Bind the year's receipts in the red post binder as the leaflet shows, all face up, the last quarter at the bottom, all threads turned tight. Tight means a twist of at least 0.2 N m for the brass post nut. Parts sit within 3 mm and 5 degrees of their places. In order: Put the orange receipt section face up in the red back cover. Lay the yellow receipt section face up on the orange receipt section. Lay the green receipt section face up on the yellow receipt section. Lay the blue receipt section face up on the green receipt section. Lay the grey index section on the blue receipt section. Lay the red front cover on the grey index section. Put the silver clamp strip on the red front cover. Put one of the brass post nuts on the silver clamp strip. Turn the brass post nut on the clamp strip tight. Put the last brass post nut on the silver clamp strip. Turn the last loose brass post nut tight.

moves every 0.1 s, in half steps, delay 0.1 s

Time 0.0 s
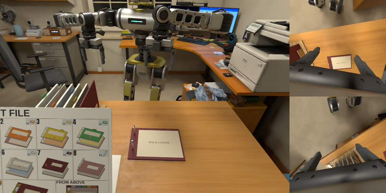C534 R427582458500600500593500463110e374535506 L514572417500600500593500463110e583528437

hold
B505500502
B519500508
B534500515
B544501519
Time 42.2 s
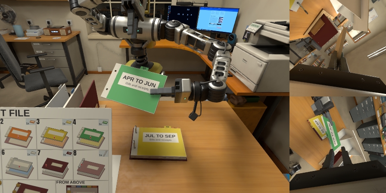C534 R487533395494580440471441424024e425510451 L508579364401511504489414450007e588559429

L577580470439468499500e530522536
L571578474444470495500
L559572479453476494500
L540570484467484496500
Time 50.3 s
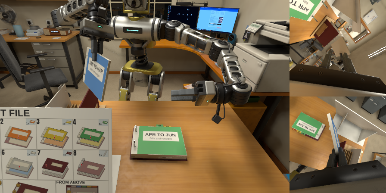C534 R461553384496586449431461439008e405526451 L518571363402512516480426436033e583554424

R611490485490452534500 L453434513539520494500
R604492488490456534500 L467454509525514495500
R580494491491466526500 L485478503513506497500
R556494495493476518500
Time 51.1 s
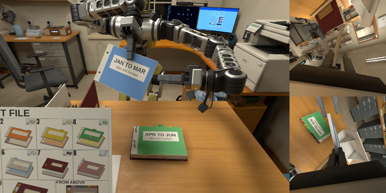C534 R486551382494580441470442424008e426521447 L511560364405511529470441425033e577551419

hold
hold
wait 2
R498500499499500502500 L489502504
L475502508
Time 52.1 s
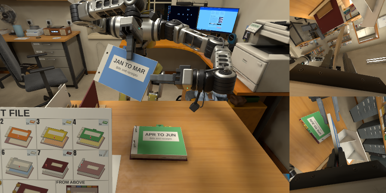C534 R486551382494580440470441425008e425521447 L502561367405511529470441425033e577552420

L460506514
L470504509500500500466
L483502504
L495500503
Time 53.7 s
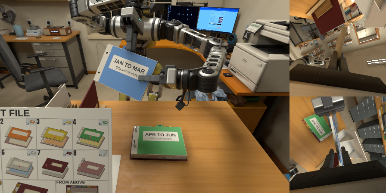C534 R486542389494580440470441425024e425515449 L494563369405512529470441425007e577553420

R506456534 L542544483465482510500e539514528
R505470522 L558562478454476511500e547518537
R501484511 L568574471445470509500
L574578470441468508500
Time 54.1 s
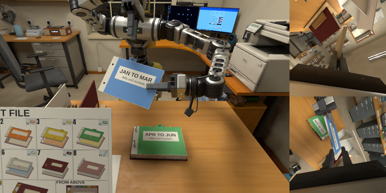C534 R487533395494580440470441425024e425510451 L504574366401511511484421441007e586557427

L577580470438470503500
R500500500 L575580469439470499500
L568578471446472497500
L559576476453476494500
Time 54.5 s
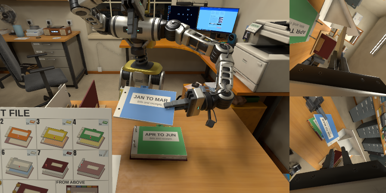C534 R487533395494580440470441425024e425510451 L520591359402510483494402479007e592563435

L541570485467482496500
L523564491481490497500
L510554498490496500500
L503544500
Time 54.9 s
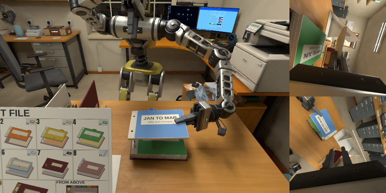C534 R487533395494580440470441425024e425510451 L528606356405509471491400499007e590570436

L499526502
hold
hold
hold
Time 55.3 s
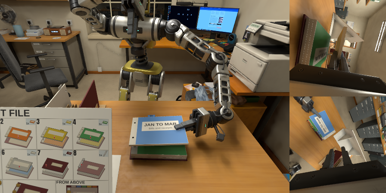C534 R487533395494580440470441425024e425510451 L528611356405508470491400500007e589572436

hold
L503498500500498500500
L506498499
L504500501500498503500
L502504501
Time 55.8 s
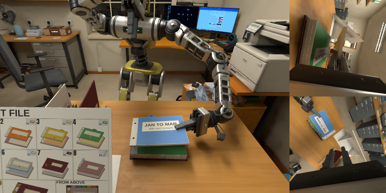C534 R487533395494580440470441425024e425510451 L529610356405509469491400500007e589572436

L500506500
L500508500
L500510500
L500512500
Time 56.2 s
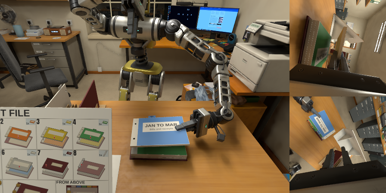C534 R487533395494580440470441425024e425510451 L529612356405508469491400500007e588573436

L500512500
L500512500
L500506500500500500500
hold
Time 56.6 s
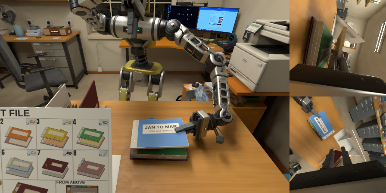C534 R487533395494580440470441425024e425510451 L529615356405508469492400500007e587574436

hold
hold
R486508498501504496494 L500504500498500499500
R467520499502510491500 L500512500500500497500
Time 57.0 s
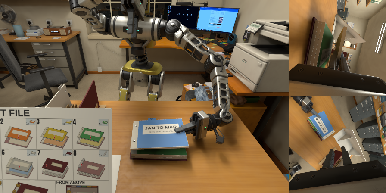C534 R486533395494580440469442425017e424511451 L529615356405509469491400500007e587575436

R443534497504518485500 L499518502499500494500
R426546496505524481500 L499520502501500493516
R413554492506528477500 L497518500
R407556493506530477500 L501502498
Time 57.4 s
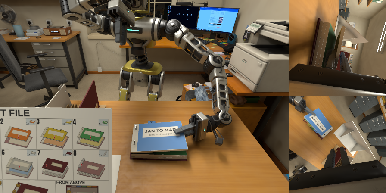C534 R471542394496583444450450430018e410518451 L529618356405511469488401501024e586576435

R406556495508532478500 L518500500
R409556494508532478500 L537500499
R407556493508532478500 L552500499
R406556495507534480500 L558500499
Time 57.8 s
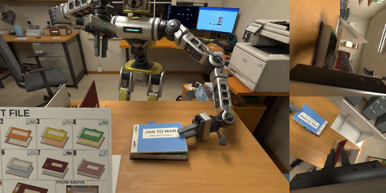C534 R451554392498586450427464442018e393528456 L535619356405512469488401500024e586575435

R406556495508534481500 L555498499
R406556495508532481500 L545498499
R407556493508532481500 L526500500
R406556495508534481500
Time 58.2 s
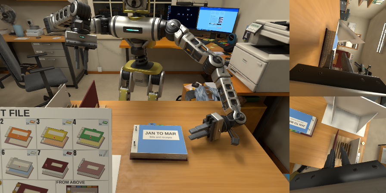C534 R431567391499589455411479460018e382537463 L545618356405512469488401500023e585576435

R406556495508534481500
R407554493508534481500
R411552494508534484500
R419548495509530486500
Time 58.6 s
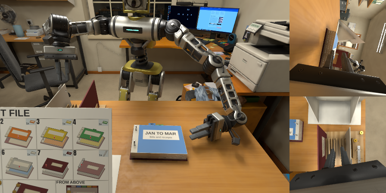C534 R411578389501592461402494484018e375544470 L545618356405512469488401500023e585576435

R437538497506524489500
R457526498502516494500
R478512498500508497500
hold
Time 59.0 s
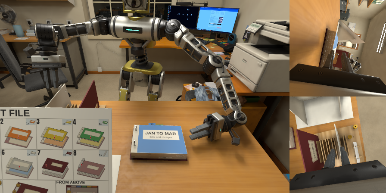C534 R401584388501593464400500496018e373547473 L545618357405512469488401500023e585576435

hold
hold
R500500500
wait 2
R500512500
R500526500
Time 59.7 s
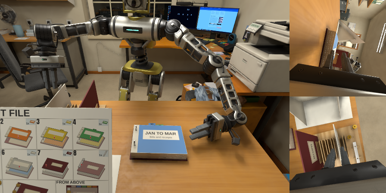C534 R401585388501593464400500496018e373548473 L545618357405512469488401500023e585576435

R500540500
R500546500503500500500
R500550500
R500550500
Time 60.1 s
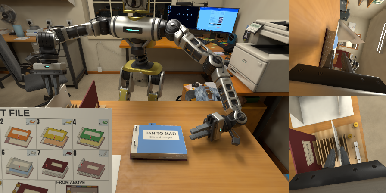C534 R401594388501594465400500496018e373552474 L545618356405512469488401500023e585576435

R500542500
R500532500500500500482
R500518500
hold
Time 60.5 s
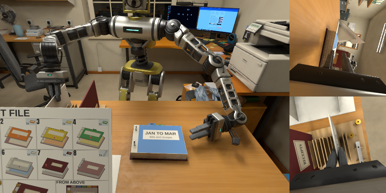C534 R401601388501594465400500496003e373555474 L545618357405512469488401500023e585576435

hold
R500500500
R500486500
R500464500
R501432498
R502408501
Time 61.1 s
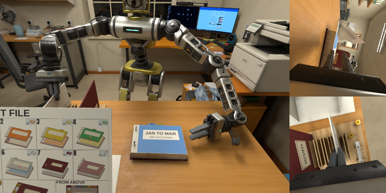C534 R401596388501594465400500496003e373552473 L545618356405512469488401500023e585576435

R500394500
R500390500
R506388499499498502500
R515392497497494503500 L503498500500500500510
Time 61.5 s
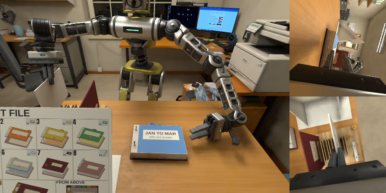C534 R401574388501594465400500496003e374541471 L545618356405512469488401500023e585576435

R542406496495484506500 L504482501
R570426493493474512500 L506460502503500500500
R593454491490466518500 L498432506512504502500e539450509
R604480490491462521500 L482410509522512505500
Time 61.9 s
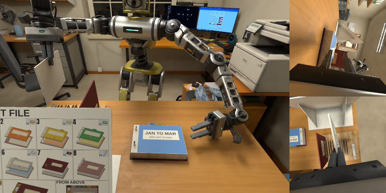C534 R412555387500592461402493482003e380533465 L545613357405512470488401499033e591570436

R608492489491460521500 L459402512535518508500
R610494490491458521500 L438406516546524510500
R611494491491458524500 L429408517553528508500
R610494490491460524500 L428408515556530505500
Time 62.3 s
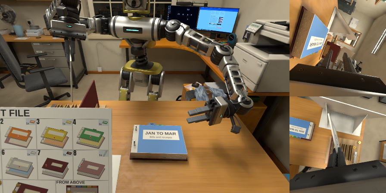C534 R436554386498589455414476455003e391530457 L535592360402512487492404473033e591561434

R611494488491462524500 L428408515555528499500
R610494490490462525500 L429410517555528496500
R610494490491462526500 L432412516554528495500
R610492490491462526500 L437418513549526494500
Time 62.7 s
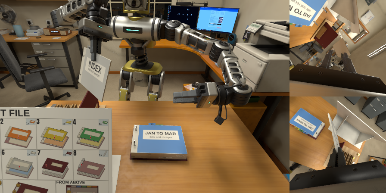C534 R459552384496585447436457436003e406526450 L520573363402512513482422439033e583555425

R604494490491464526500 L451436512539520494500
R597494492492468525500 L467456509526514493500
R575494494495476519500 L483476504513506497500
R551496495495482512500
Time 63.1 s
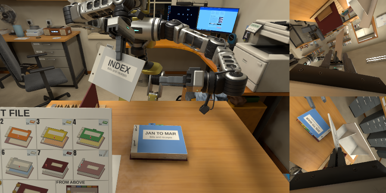C534 R481551382494581442464444426003e423522447 L511560365405511529470441425033e576552419

R525498498498490506500
L500500500500500500500
hold
hold
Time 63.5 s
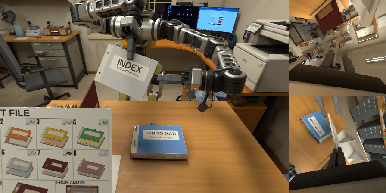C534 R486551382494580440470442424003e426521447 L511560365405511529470441425033e577552419

hold
R500500500
hold
L500502500
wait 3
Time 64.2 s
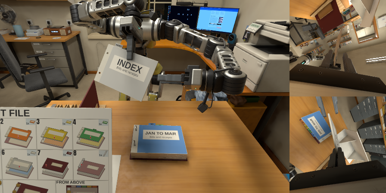C534 R486551382495580440470442424003e426521447 L511560365405511529471441425033e577552419

L487502503
L475504508
L461506512
L454506514
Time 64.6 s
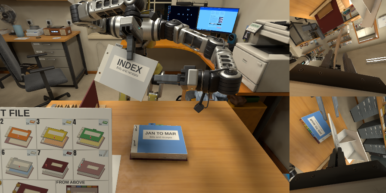C534 R486551382495580440470442424003e426521447 L506561366405511529470441425033e577552420

L450506516501500498500
L453506516e498496499
L460506514
L470504509500500500466
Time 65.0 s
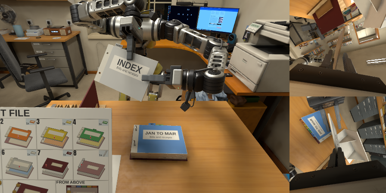C534 R486551382495580440470442424003e426522447 L496562369405511529470442424033e576552419

L483502504
hold
hold
R500500500499500502517
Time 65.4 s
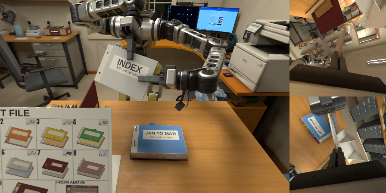C534 R486551382495580440470442424003e426521447 L494563369405511529470442424003e576553419

L500500500
R500500500500500500500
hold
R499498502
R501490508
